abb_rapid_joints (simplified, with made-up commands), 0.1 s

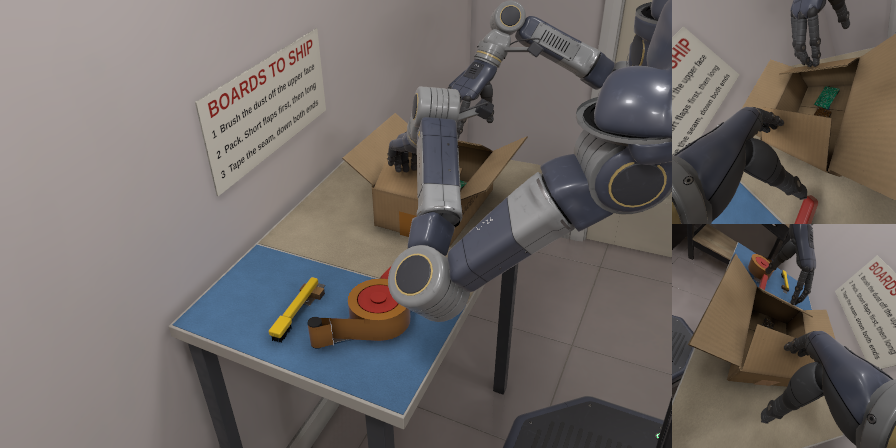R joints 66 56 -60 97 86 -94 -46, 443 -255 147, 0 3 -100, 39 92 3, 96, tips 15 -12 123, 20 102 125, 4 106 125, -13 107 122, -28 104 102. L joints 26 56 -66 107 48 -82 20, 454 -9 145, -1 -4 -100, -72 70 -2, 96, tips 15 12 123, 20 -104 125, 4 -106 126, -12 -107 122, -28 -105 102. Torso joints 555. Base. Camera 14 971 788, 46 -69 -57, -86 -50 -9
T_ROB_R: MoveAbsJ [66.4,56.5,-60.2,96.6,86.5,-93.8,-45.9], v10, fine, tool0;
T_ROB_R: g_MoveTo 96.0;
T_ROB_R: Set_thumb [15.0,-12.0,123.1];
T_ROB_R: Set_index [19.8,102.3,125.2];
T_ROB_R: Set_middle [3.9,106.1,125.3];
T_ROB_R: Set_ring [-12.6,106.7,121.6];
T_ROB_R: Set_little [-28.1,104.4,102.2];
T_ROB_L: MoveAbsJ [25.8,55.7,-66.4,106.6,47.7,-81.8,19.6], v10, fine, tool0;
T_ROB_L: g_MoveTo 96.0;
T_ROB_L: Set_thumb [15.1,12.2,123.0];
T_ROB_L: Set_index [20.5,-103.8,124.7];
T_ROB_L: Set_middle [3.7,-106.5,125.6];
T_ROB_L: Set_ring [-12.2,-107.1,121.9];
T_ROB_L: Set_little [-27.8,-104.8,101.9];
Set_torso [554.8];
Set_base [0.0,0.0,0.0];

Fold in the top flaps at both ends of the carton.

T_ROB_R: MoveAbsJ [64.6,55.3,-64.3,94.6,85.3,-92.0,-52.0], v200, fine, tool0;
T_ROB_R: Set_thumb [14.9,-12.0,123.1];
T_ROB_R: Set_index [22.8,109.3,123.2];
T_ROB_R: Set_middle [3.9,106.3,125.3];
T_ROB_L: MoveAbsJ [22.7,54.8,-68.8,101.5,44.2,-78.8,19.0], v300, fine, tool0;
T_ROB_L: Set_thumb [15.2,11.6,123.4];
T_ROB_L: Set_index [22.1,-108.2,122.9];
T_ROB_L: Set_middle [3.8,-105.9,125.4];
T_ROB_L: Set_little [-27.8,-104.9,102.0];
Set_base [0.1,0.0,0.0];
